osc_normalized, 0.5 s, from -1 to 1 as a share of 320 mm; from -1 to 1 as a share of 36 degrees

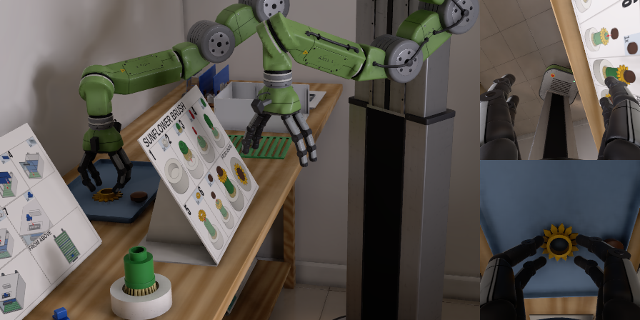R 619 -280 37, 0 0 -100, -60 80 0, 45, tips 19 -30 146, 18 31 146, -18 30 146, -18 -30 146. L 412 133 181, 0 0 -100, 29 -96 0, 126, tips 18 74 147, 18 -74 147, -18 -74 147, -18 74 147. Base. Camera 1443 1381 757, -56 -75 -34, -80 60 -3

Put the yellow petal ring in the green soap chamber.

[-0.002, -0.002, -0.039, 0.000, 0.000, 0.000, 0.33, 0.000, -0.004, 0.003, 0.000, 0.008, 0.003, 0.000, 0.008, 0.003, 0.000, -0.008, 0.003, 0.000, 0.000, 0.000, 0.000, 0.000, 0.000, -1.00, 0.000, 0.000, 0.000, 0.000, 0.000, 0.000, 0.000, 0.000, 0.000, 0.000, 0.000, 0.000, 0.000, 0.000, 0.000]
